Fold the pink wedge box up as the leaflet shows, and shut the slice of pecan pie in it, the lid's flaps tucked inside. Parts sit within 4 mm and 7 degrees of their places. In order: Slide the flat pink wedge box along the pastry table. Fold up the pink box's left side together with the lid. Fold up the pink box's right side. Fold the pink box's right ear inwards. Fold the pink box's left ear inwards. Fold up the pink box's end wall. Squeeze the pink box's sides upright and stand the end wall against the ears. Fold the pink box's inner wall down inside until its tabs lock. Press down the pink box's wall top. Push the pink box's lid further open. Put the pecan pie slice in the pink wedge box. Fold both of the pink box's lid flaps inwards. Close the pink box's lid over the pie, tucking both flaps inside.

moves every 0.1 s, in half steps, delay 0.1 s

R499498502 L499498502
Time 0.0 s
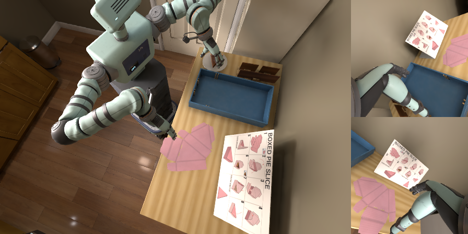C570 R479664296500600500578500437080t513490603i518589604m503590605e392639289 L532664378500600500422500563081t513510603i518411604m503410605e539638461

hold
R499500502e500496500 L499500502e500498500
Re499488502 Le500490503
Re497482500 Le499488502
Re497480500 Le499486502
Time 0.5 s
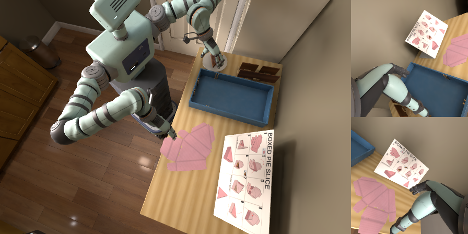C570 R480664296500600500578500437080t513490603i518589604m503590605e392637289 L532664378500600500422500563081t513510603i518411604m503410605e539637462

Re497482500 Le499486502
R499498502e499482502 L499498502e499488502
R499498502e499486502 L499498502e500492500
R499496502e500492500 L499496502e498494499
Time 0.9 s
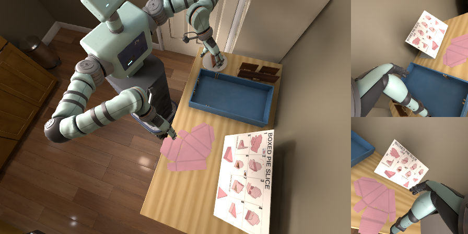C570 R479664296500600500578500437080t513490603i518589604m503590605e391633289 L532664379500600500422500563081t513510603i518411604m503410605e539634463

hold
R499498502
hold
hold
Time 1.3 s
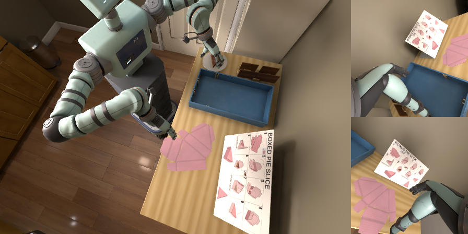C570 R479664296500600500578500437080t513490603i518589604m503590605e390632289 L532664378500600500422500563081t513510603i518411604m503410605e539633463

hold
B500499501
B500495503
B501487508
L495496496 B502479513
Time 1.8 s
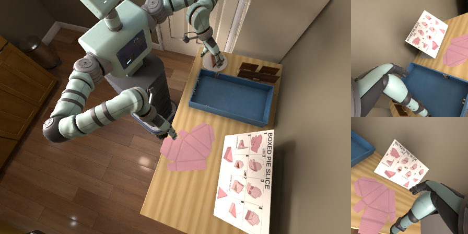C570 R480664296500600500578500437080t513490603i518589604m503590605e390632288 L532664379500600500422500563081t513510603i518411604m503410605e538633463

B503472517
L492496491 B504464522
B505457526
B506451530
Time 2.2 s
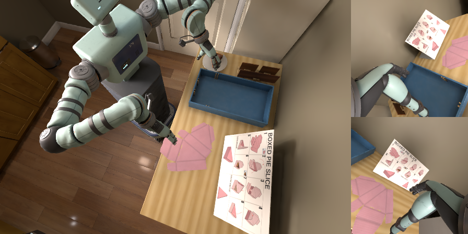C570 R479664289500600500581500441080t513490603i518589604m503590605e390632277 L527664374500600500419500559081t513510603i518411604m503410605e529633458

B506446534
B507441537
B508438538
B508435540
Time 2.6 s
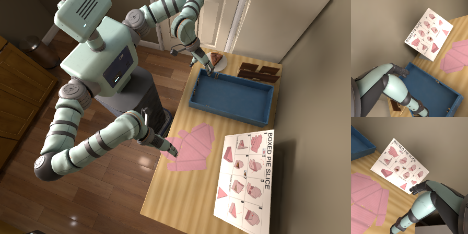C570 R480664274500600500587500451080t513490603i518589604m503590605e394632248 L517664364500600500413500549081t513510603i518411604m503410605e507633446

B508432542
B509431543
B509430543
B509431543
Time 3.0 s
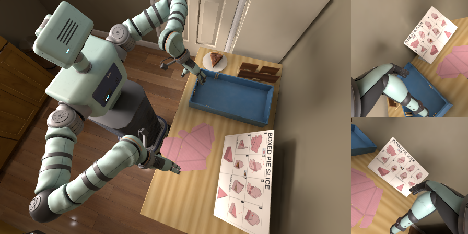C570 R481664259500600500592500461080t513490603i518589604m503590605e398632227 L508664352500600500408500539081t513510603i518411604m503410605e491633435

B508433542
B508435540
B508438538
B507443536
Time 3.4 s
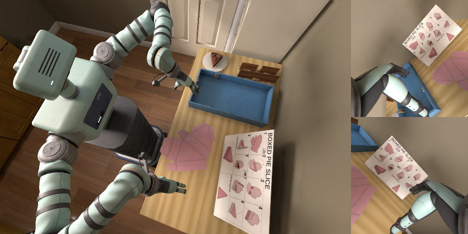C570 R486664242500600500596500474080t513490603i518589604m503590605e407632200 L501664338500600500404500526081t513510603i518411604m503410605e473633419

B506448533
B505454529
B504460525
B504467520
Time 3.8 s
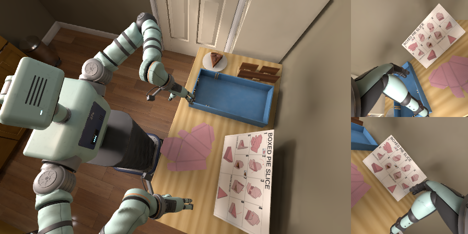C570 R491664229500600500599500484080t513490603i518589604m503590605e417632180 L496664326500600500401500516081t513510603i518411604m503410605e460633404

B503474516
B502481511
B501489506
hold
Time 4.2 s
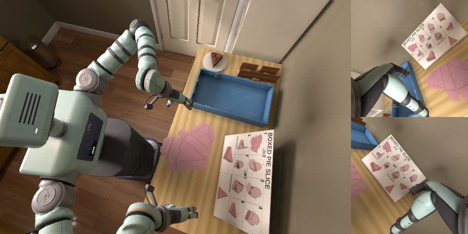C570 R494664223500600500599500489080t513490603i518589604m503590605e423632170 L494664320500600500401500511081t513510603i518411604m503410605e454633396

hold
hold
R496500505502500501500
R496508509508498503500
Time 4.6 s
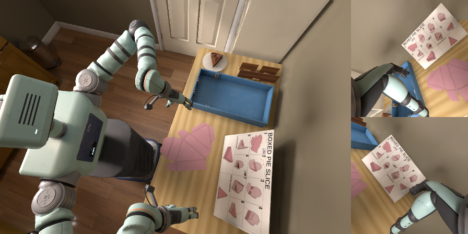C570 R494664224500600500599500489080t513490603i518589604m503590605e423632169 L494664321500600500401500511081t513510603i518411604m503410605e453633395

R495516524515498506500
R490524543524498511500e514512505
R485532564535498516500e515512506
R479536582546498522500e520522507
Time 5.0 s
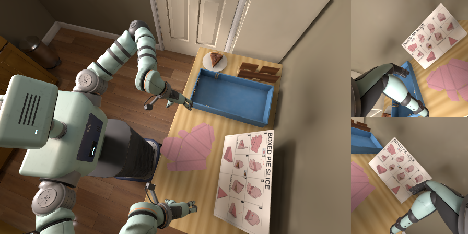C570 R493669231493599514599509491080t513490603i518589604m503590605e426634170 L494664320500600500401500511081t513510603i518411604m503410605e454633395

R472536594556500529500e521534506
R463532605565506537500e527542510
R460522613574512545500e526548509
R459508617582520557500e526552512
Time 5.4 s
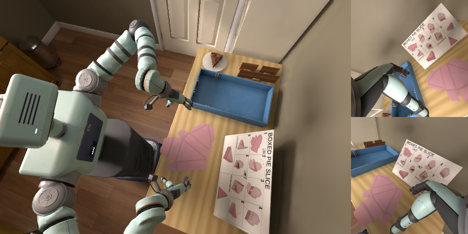C570 R487676251475584549595531497080t513490603i518589604m503590605e430640171 L494664321500600500401500511081t513510603i518411604m503410605e454633395

R462492614588528569500e525558514
R473476605590534580500e524566515
R493466590592542594500e521572518
R517462568591548606500e516578519
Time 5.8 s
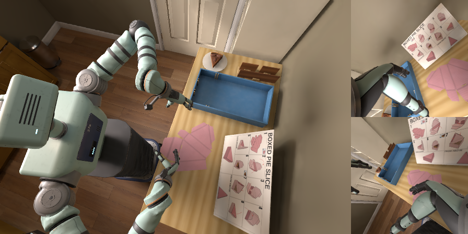C570 R479673277462519591569571514080t513490603i518589604m503590605e435652174 L494664320500600500401500511081t513510603i518411604m503410605e454633395

R541470546589554617500e510582520
R566478519588558626500e506582522
R588482493588560629500e502578524
R600492470588562629500
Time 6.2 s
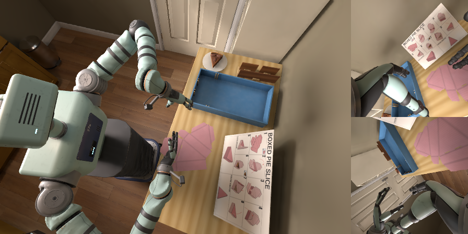C570 R490664287519446582509584554080t513490603i518589604m503590605e437668178 L494664321500600500401500511081t513510603i518411604m503410605e454633395

R599512452587564631500
R583540440584562628500
R556570439579558625500
R526592449573554623500
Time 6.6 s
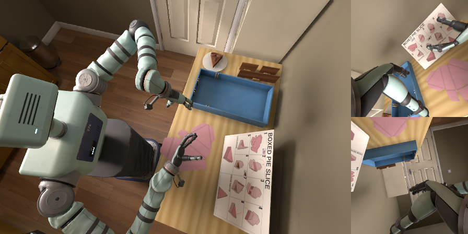C570 R513668276593471521487526596080t513490603i518589604m503590605e437681183 L494664321500600500401500511081t513510603i518411604m503410605e454633395

R496604462564548618500
R470604473555544609500e491548526
R450594483547540600500e490548527
R436578492536532592500e489540524
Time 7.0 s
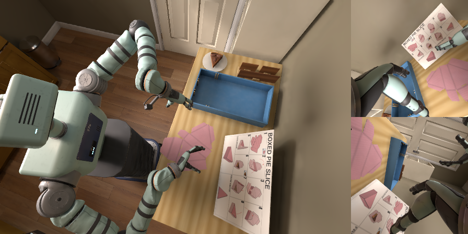C570 R514693266583554491524479595080t513490603i518589604m503590605e435692189 L494664321500600500401500511081t513510603i518411604m503410605e454633395

R431562495527526580500e490532523
R431548498521522571500e490526520
R437536500515518559500e492522517
R446526499510512547500e494518515
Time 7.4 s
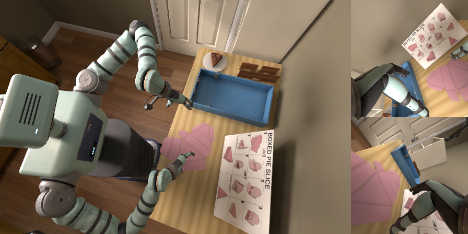C570 R496710265528596497558486581080t513490603i518589604m503590605e432701194 L494664321500600500401500511081t513510603i518411604m503410605e454633395

R456516499507508538500e496516512
R466508499505506526500e497510510
R478504499502504517500e498506506
R488500499501502508500
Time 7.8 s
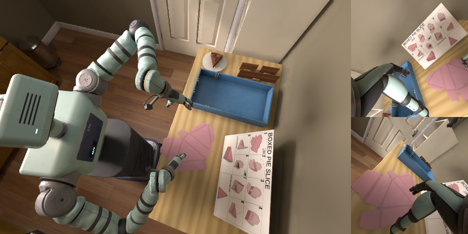C570 R487714265503600501565497576080t513490603i518589604m503590605e431704196 L494664321500600500401500511081t513510603i518411604m503410605e454633395

hold
hold
hold
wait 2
R497494498
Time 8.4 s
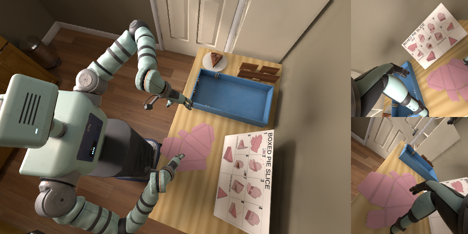C570 R486715265501600501565499576080t513490603i518589604m503590605e431704196 L494664321500600500401500511081t513510603i518411604m503410605e454633395

hold
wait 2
Lm500501500
Li498500500m500513500
Li497500500m500540488
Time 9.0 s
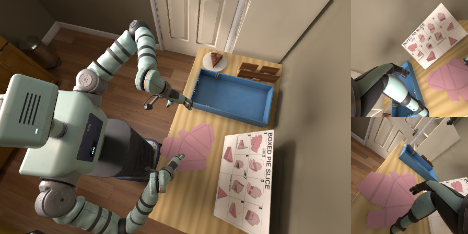C570 R486714265501600501565499576080t513490603i518589604m503590605e431704196 L494664321500600500401500511081t513510603i518411604m503411605e454633395

Li496500500m501546471
Li497500500m502535461
Lm502515469
Li499500500
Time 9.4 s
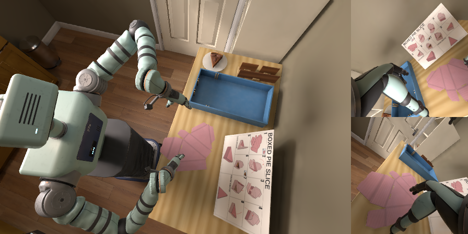C570 R486714265501600501565499576080t513490603i518589604m503590605e431704196 L494664321500600500401500511062t513510603i514411604m505461572e454633395

hold
hold
R497508500t500502500i500499500m500499500 L507520488498516499500t500498501i500502501
R497520500t500509503i500494502m500497501 L518542476498532499500t500492502i500508502m500500498
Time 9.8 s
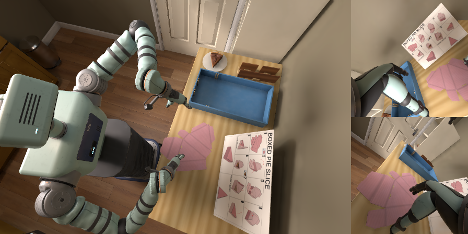C570 R486715265501600501565499576080t513490603i518589604m503590605e431704196 L494664320500600500401500513061t513510603i513411604m505463563e454633395

R499526502t500504501i500496501m500495500 L520550473498536499500t500499500i500501500m500501500
R500526500t500508502i500494502m500498500 L519548474498536499500t500490502i500510502m500500499
R498526499t500516502i500490502m500496500 L519548474497536498500t500499500i499500500m500500501
R496526499t500503500i500500499m500497500 L518548473497536498500t500496501i500506501m499500500
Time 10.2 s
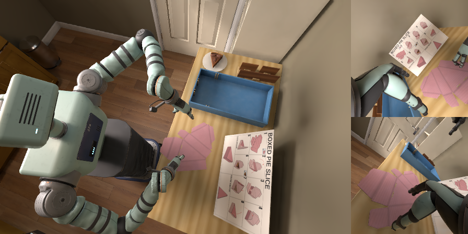C570 R486721265501600501565499576073t513497605i518582607m503586605e428707196 L499676314500600499408501539051t513504605i513419606m505463562e457644395

R496524499m500496500 L516548475497536498500t500489502i500513501m500500498
R497524500t500495498i500502498m500496499 L516548475498538499500t500499499i500501497m500500501
R498526499t500499499i500498499m500496500 L518548473498538499500m500500501
R498526499t500502499i500496500m500495500e486518509 L516548475497536498500t500504496i500495494
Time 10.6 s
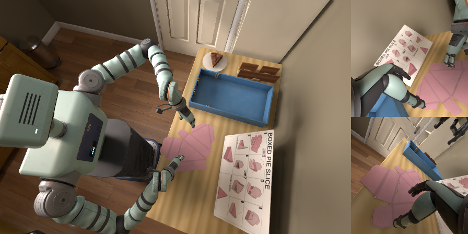C570 R486727265501600501565499576068t513500605i518580605m504581605e425710197 L503687309500600497423502564041t513498606i513425605m505463562e459656393

R497526500t500504500i500495500m500495500 L515548476497536498500t500499495i500499497
R497522500t500504500i500495500m500495500 L514544478500534497500t500493500i500507500m500500499
R498512499t500507500i500495500m500498500 L508526486500520497500t500501498i500500499m501500500
Rt500502500i500499500m500498500 Lt499501498m501500500
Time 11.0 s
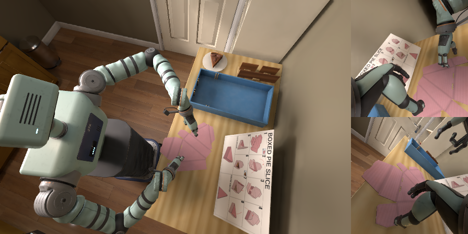C570 R486733265501600501565499576058t513504605i518574605m504575605e422713199 L507698304500600496441504581040t513497603i513425602m505463562e460666389

Lm500500501
L497496500500500500500t500501498m499500500
R497498500 L497498500
R497502500
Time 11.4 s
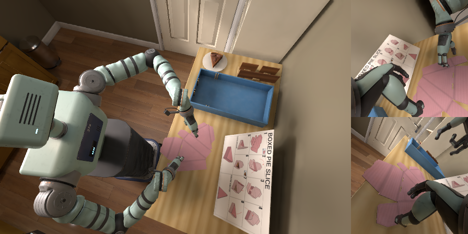C570 R486733265501600501565499576055t513506605i518574605m504574605e422713199 L507698304501600495442504582043t513499600i513423600m505463563e460667389

R496520505
R494538508500502500500
R495536506
R496524502
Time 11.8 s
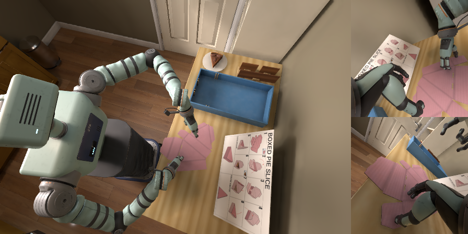C570 R485739267501600501566499575056t513505604i518574605m504574605e419716200 L507698304501600495442504581044t513499600i513423600m505463562e460668389

R496512499
R497512498
Rt501500500
hold
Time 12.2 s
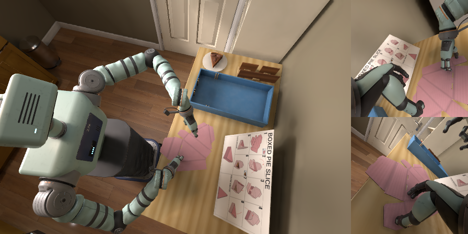C570 R485740267501600501566499575056t512505604i518574605m503574605e419716201 L507698304501600495442504581044t513499600i513423600m505463562e460668389

R498512493 L501500496500504500500t500498498i500502498
R489510474m500500501 L506520489498516499500t500496500i500504500
R479508452t501500501 L513542482498530499500t500498498i500502498
R475508441t500496501 L515550476498536499500t500496499i500503500
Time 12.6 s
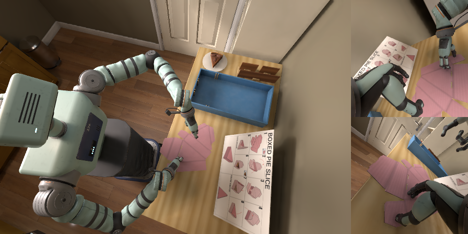C570 R484740264501600501565499576054t514509604i518574605m504576605e418716199 L508702303500600494449505586040t513497599i513425600m505463562e461669388

R474508435t499494501e453500462 L514550475498536499500t500491500i500509499m500500498
R471508436m500498500 L515550476500536497500t500498495i500502494m501500500
R471508438 L513552480500538497500t500499500i500501500
R473506440i500499500 L513552482497538498500t500493499i501506499m500500498
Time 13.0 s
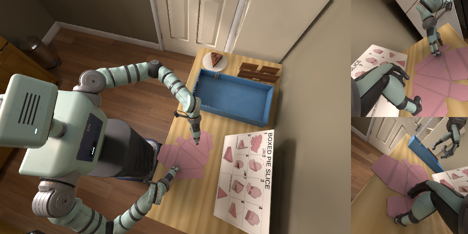C570 R479740251501600502566498576057t513505605i518574605m504575605e409715190 L512714297499600494476506597032t513491596i513431596m505463562e462678380

R474506438t500505499i500495500m500496500 L516550482497536498500t500500496i500501495m500500501
R474506438t500507499i500494500 L516550482500536497500t500500494m500500501
R475506441t499507499i500494500m500495500 L514550481500536497500t500502495i500498496
R483506462t499495500i500502500m500499501 L513550482500536497500t500498497i500502499
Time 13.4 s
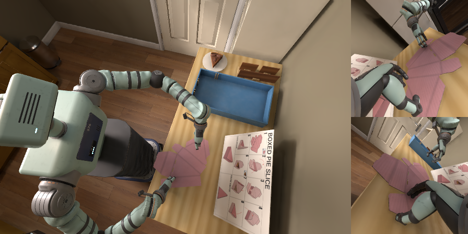C570 R474740239502600502565497576050t514510605i518572605m504574605e400711181 L515726294498600492504508600030t513490592i513432592m505463562e464684369

Rt499492500i500503500 L512548484500534497500t499498500i500504499m500500499
R496506495t499490500 L507528490500522497500t500492499i501510498m500500497
Ri500502500m499499501 Lt500498500i500501500m499500500
Rt500495500 L500498503i500498501m500500501
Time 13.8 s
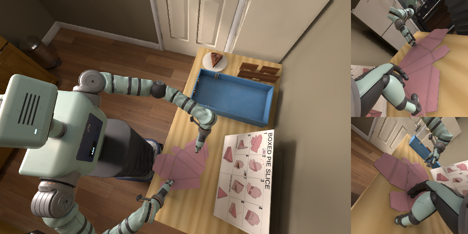C570 R472740236502600502565497576058t512504605i518574605m504575605e397710179 L518734291497600491524509597022t513486591i514439590m505463561e466686355

Rt500501500
R498502499t500503500m499498501 L501500506500502500500
R500490503m499497501e512502504 L505508526500512500500
R504478508 L511516546500520500500
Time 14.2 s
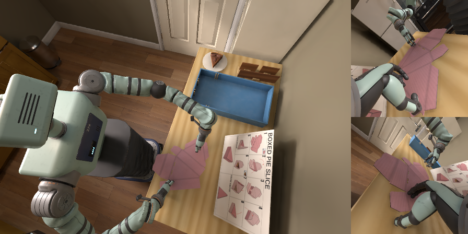C570 R472740236501600502565498576059t512503604i518575605m503575605e397710178 L518735292497600492526509596025t513486591i514435591m505463562e466686355

R508478519i500499500m500499500 L507526540500516500500
R511490528498498499500 L500530523500508500500
R511500528m501501500 L497518510500504500500
R509504524500498500500
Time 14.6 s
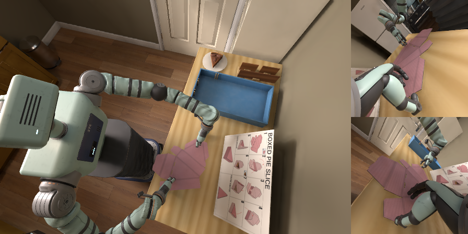C570 R475737240501600501565498576056t512504604i518574605m503573606e401710180 L520741299496600492536509593025t513487591i514435591m506463562e467686352

R505516514
R501526506 L497498500
R498516503
Rt501502500m500502500
